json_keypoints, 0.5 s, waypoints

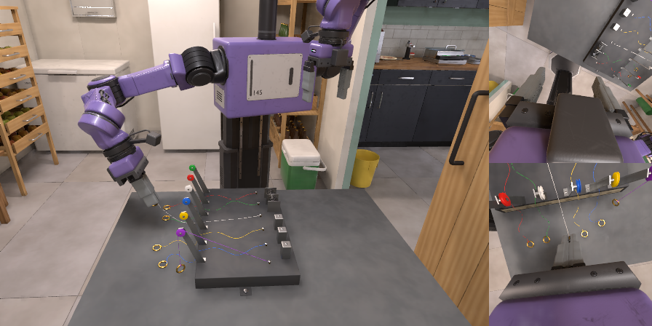R 419 -455 960, 21 37 -90, 95 -30 10, 3. L 424 -4 1181, 0 0 -100, 0 -100 0, 94. Base. Camera 1078 -482 1376, -83 33 -45, 36 93 2
{"right": {"points": [393.5, -499.6, 1068.6, 408.1, -451.1, 959.2, 430.2, -458.2, 961.4]}, "left": {"points": [423.6, -4.2, 1300.9, 423.7, -61.2, 1180.9, 423.7, 52.8, 1181.0]}, "base": [0.0, 0.0, 0.000]}

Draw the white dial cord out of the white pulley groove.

{"right": {"points": [389.6, -486.7, 987.2, 393.1, -453.9, 869.7, 435.0, -466.9, 875.7]}, "left": {"points": [423.8, -3.9, 1300.8, 423.8, -60.9, 1180.8, 423.8, 53.1, 1180.8]}, "base": [0.1, 0.0, 0.000]}
